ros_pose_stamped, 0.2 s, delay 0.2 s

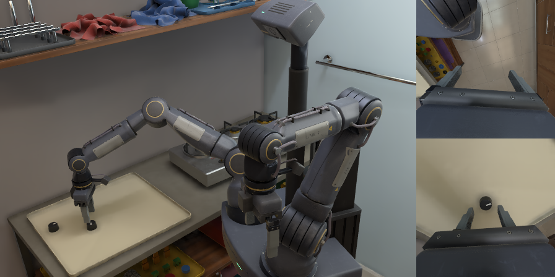R 590 -376 863, 0 1 -100, 31 95 0, 55. L 219 306 1168, 0 0 -100, 0 100 0, 110. Base. Camera 531 1015 1781, -25 -86 -44, -95 30 -5
right_pose: {position: {x: 0.5904, y: -0.3756, z: 0.8631}, orientation: {x: -0.158, y: -0.987, z: -0.002, w: 0.001}}
right_gripper: {position: 0.0551}
left_pose: {position: {x: 0.2185, y: 0.3062, z: 1.1684}, orientation: {x: 0.000, y: -1.000, z: 0.000, w: 0.001}}
left_gripper: {position: 0.1100}
base: {forward: 0.0000, left: 0.0000, turn_left: 0.000}

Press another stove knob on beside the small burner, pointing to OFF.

right_pose: {position: {x: 0.5904, y: -0.3755, z: 0.8596}, orientation: {x: -0.159, y: -0.987, z: -0.002, w: -0.001}}
left_pose: {position: {x: 0.2185, y: 0.3061, z: 1.1684}, orientation: {x: 0.000, y: -1.000, z: 0.000, w: 0.000}}
base: {forward: 0.0001, left: 0.0000, turn_left: 0.000}
